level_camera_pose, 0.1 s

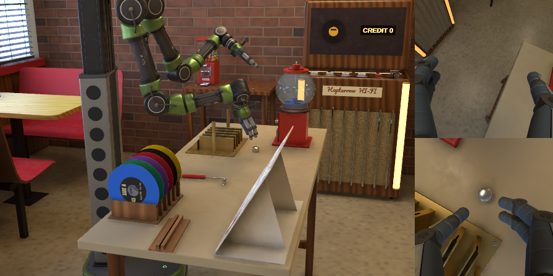R 178 603 2091, 32 94 11, 32 0 -95, 42, tips 0 -30 145, 12 29 147, -12 29 147. L 242 378 2675, 74 67 8, 11 0 -99, 126, tips 0 74 145, 12 -72 147, -12 -72 147. Base. Camera 690, 0 28 96, 100 2 0
R544651773532594511532500405042t500500500i500500500m500500500 L560594919574567508511500401126t500500500i500500500m500500500 B500500500

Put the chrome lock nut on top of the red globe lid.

R545652773532594511532500405042
